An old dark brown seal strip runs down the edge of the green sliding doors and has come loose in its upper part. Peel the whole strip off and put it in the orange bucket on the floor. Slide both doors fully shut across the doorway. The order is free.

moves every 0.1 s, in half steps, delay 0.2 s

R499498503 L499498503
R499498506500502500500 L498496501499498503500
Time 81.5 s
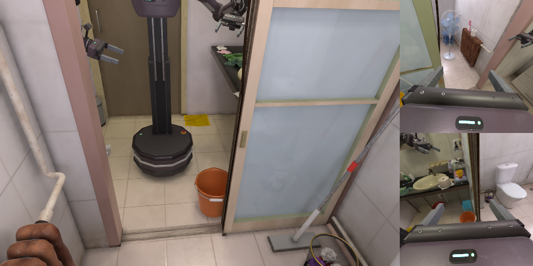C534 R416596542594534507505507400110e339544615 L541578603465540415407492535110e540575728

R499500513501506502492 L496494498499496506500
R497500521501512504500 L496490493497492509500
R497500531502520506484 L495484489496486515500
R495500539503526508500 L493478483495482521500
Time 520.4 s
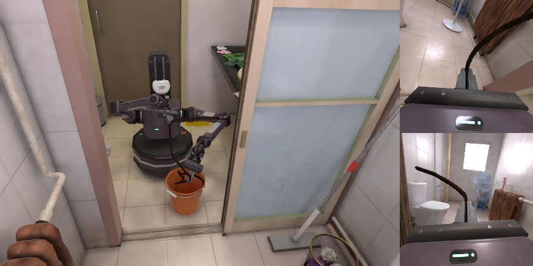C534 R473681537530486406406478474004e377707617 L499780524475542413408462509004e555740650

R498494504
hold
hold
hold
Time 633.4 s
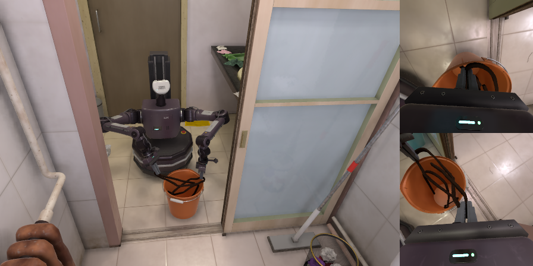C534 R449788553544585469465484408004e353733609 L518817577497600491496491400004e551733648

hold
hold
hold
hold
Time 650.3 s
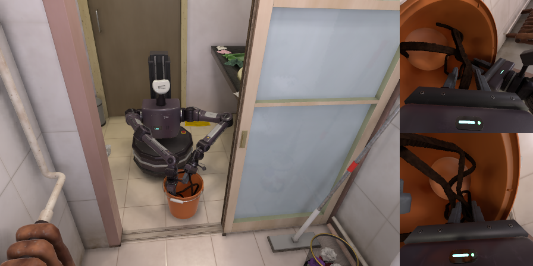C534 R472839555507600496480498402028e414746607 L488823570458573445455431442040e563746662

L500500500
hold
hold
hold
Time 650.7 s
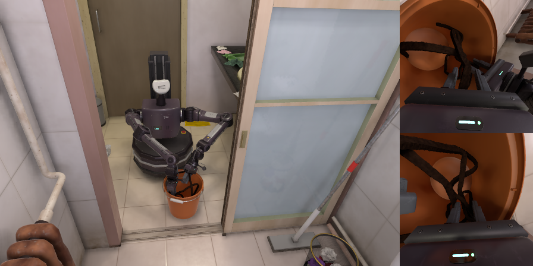C534 R472839555507600496480498402028e414746607 L488823570459573445455431442040e563746662

R498484501
R498466501
R498446501
R497432502
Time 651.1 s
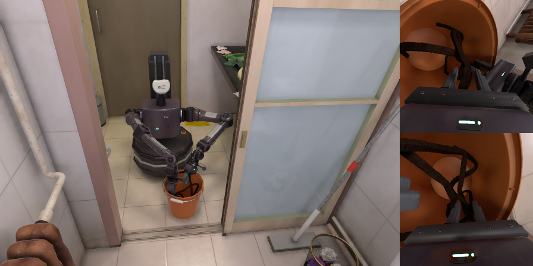C534 R472836555507600496480498402028e413744607 L488823570458573445455431442040e563746662

R498426504
R498426501
R499426503
R499432503
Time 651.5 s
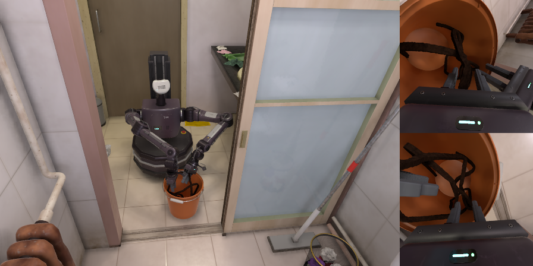C534 R472820556507600496480497402028e412735608 L488823570458573445455431443040e563746662

R498458501
R498486501
hold
hold
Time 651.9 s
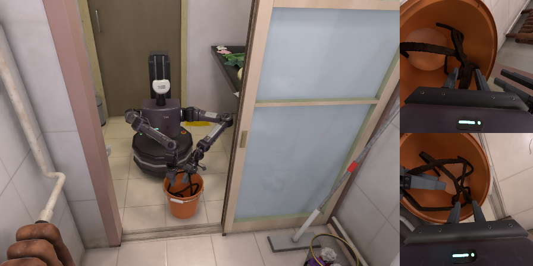C534 R472811556507600496480498402028e412730610 L488823570458573445455431442040e563746662

R490502517503492491510
R482502534505482479500
R483498538504478473500
R488500542505478472500
R490502543506480474500
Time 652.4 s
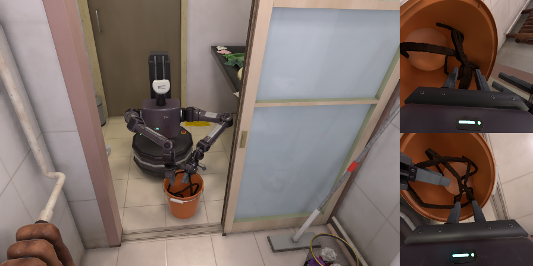C534 R469811560516599499489501401028e395729605 L488823570458573445455431442040e563746662

R492502542506480474500
R498502543506480474500
R503502544505478475500
R509502545505478475500
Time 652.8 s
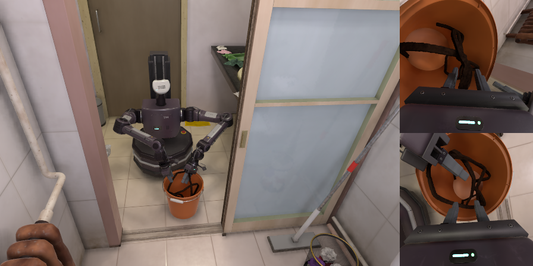C534 R468812570535593507505506400038e378732603 L488823570458573445455431442040e563746662

R513504544506480474500
R516504545506480474500
R520504547505480475500
R524504549505480475500
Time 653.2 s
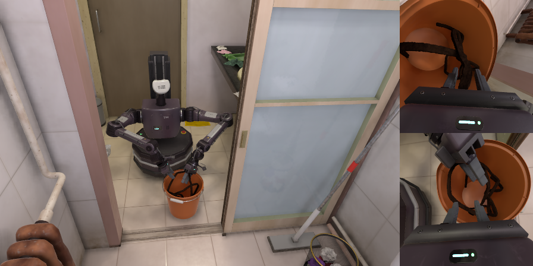C534 R470813579550584518522507403038e368739602 L488823570458573445455431442040e563746662

R523504545505480475500
R514502527503488483500
R504500509501496494500
hold
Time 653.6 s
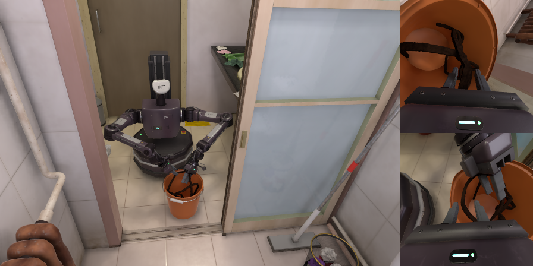C534 R475814589561574529537505407038e364745602 L488823570458573445455431442040e563746662

hold
hold
hold
R506508506
R513516508
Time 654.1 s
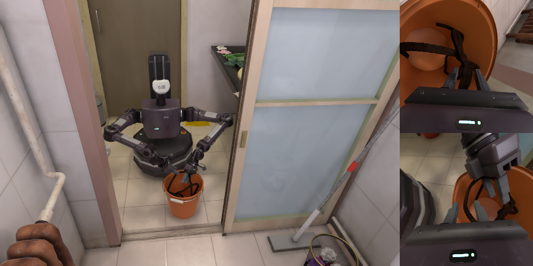C534 R475814589562573529538505408038e365745602 L488823570458573445455431442040e563746662

R517520510
R517520510
R517520510
R516518509
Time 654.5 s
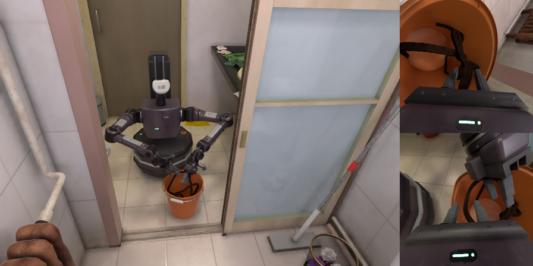C534 R479819591562573529538505408038e368747601 L488823570459573445455431442040e563746662

R509510506
R502502503
hold
hold
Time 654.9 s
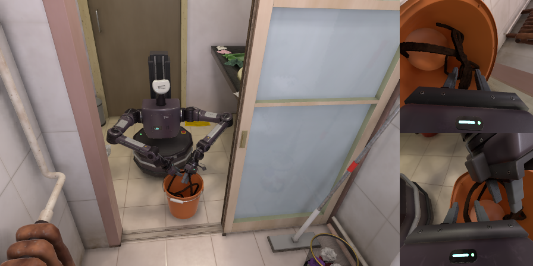C534 R481821592562573529538505408038e370749601 L488823570458573445455431442040e563746662

hold
hold
R500498500500500500462
hold
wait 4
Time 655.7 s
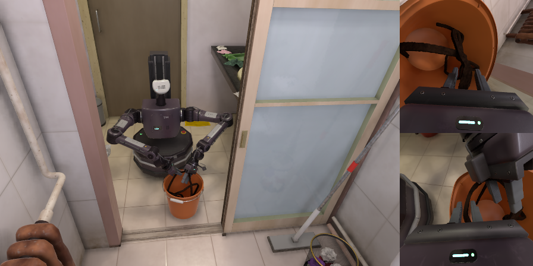C534 R481821592562573529538505408005e370749601 L488823570458573445455431442040e563746662

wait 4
L498498501500500500526
hold
hold
L500498500
hold
hold
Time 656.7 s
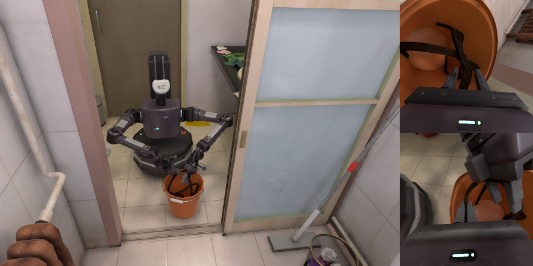C534 R481821592562573529538505408004e370749601 L488823570458573445455431442048e563746662

hold
hold
L502492503
L508484509
L512478511
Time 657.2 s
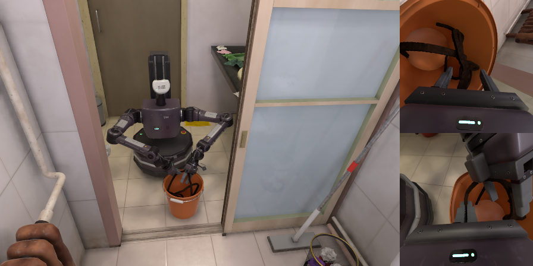C534 R481821592562573529538505408004e370749601 L488823570458573446455431442066e563746663

L513476513
L512476514
L512476514
L513476513
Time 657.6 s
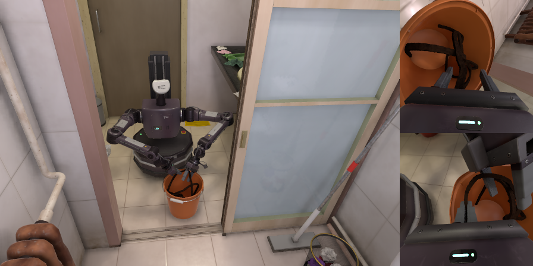C534 R481821592562573529538505408004e370749601 L491818573458573445456431443066e565746668

L513474513
L510480510
hold
hold
